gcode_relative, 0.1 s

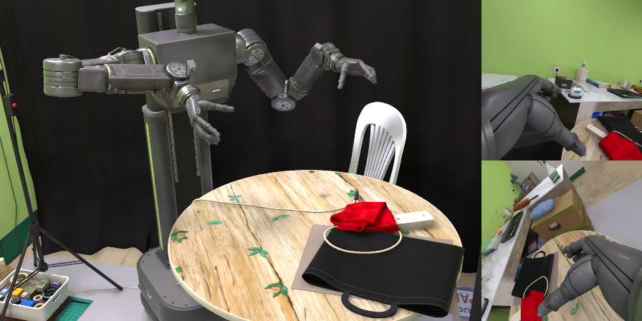R 484 -108 1021, 68 67 -30, 55 -73 -39, 81, tips 13 -10 103, 18 89 104, 3 90 105, -11 90 102, -24 88 86. L 401 395 1013, 74 -47 -48, -65 -68 -33, 81, tips 13 10 103, 18 -89 104, 3 -89 105, -11 -90 102, -24 -88 86. Camera 1682 -708 1530, -80 43 -42, 49 87 -4

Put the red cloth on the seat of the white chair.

T2 G91 G1 X13.3 Y-9.8 Z-7.4 A3.1 B1.4 C-1.7 S80.6
